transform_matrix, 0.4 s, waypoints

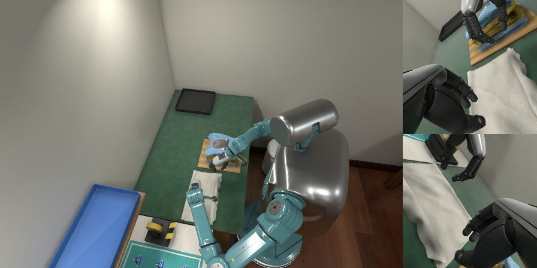R 404 -4 95, 4 2 -100, 84 55 4, 26, tips 15 26 124, 21 67 125, 4 67 125. L 453 169 97, -1 1 -100, -54 84 1, 25, tips 15 -27 125, 21 -67 126, 4 -67 125. Base. Camera 198 575 1195, 28 -55 -78, -92 -40 -5
right matrix: -0.548 0.836 0.037 0.404 0.837 0.547 0.025 -0.004 0.001 0.044 -0.999 0.095; gripper: 0.026; thumb: 0.015 0.026 0.124; index: 0.021 0.067 0.125; middle: 0.004 0.067 0.125
left matrix: -0.844 -0.536 -0.008 0.453 -0.537 0.844 0.009 0.169 0.002 0.012 -1.000 0.097; gripper: 0.025; thumb: 0.015 -0.027 0.125; index: 0.021 -0.067 0.126; middle: 0.004 -0.067 0.125
base: 0.000 0.000 0.000

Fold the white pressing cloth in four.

right matrix: -0.638 0.767 0.067 0.410 0.770 0.635 0.060 -0.010 0.003 0.090 -0.996 0.066; middle: 0.004 0.068 0.125
left matrix: -0.859 -0.511 -0.037 0.539 -0.512 0.857 0.060 0.035 0.001 0.070 -0.998 0.071; middle: 0.004 -0.068 0.125
